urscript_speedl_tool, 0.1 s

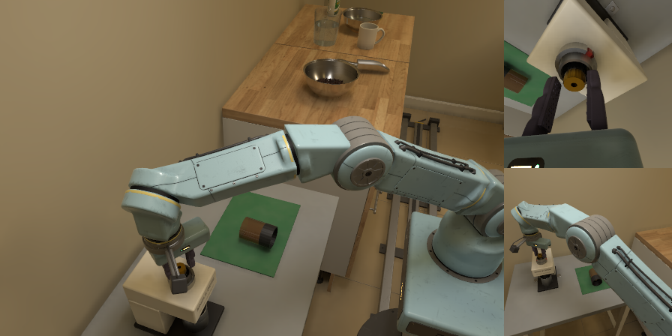R -148 607 416, 0 100 -1, -81 0 -58, 33. Base. Camera 813, 0 65 76, 100 0 0

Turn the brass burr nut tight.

speedl(in_tool([0.038, -0.003, 0.001, 0.03, 0.04, -2.13]), a=5)
rq_move(138)
set_base([0.000, 0.000, 0.00])
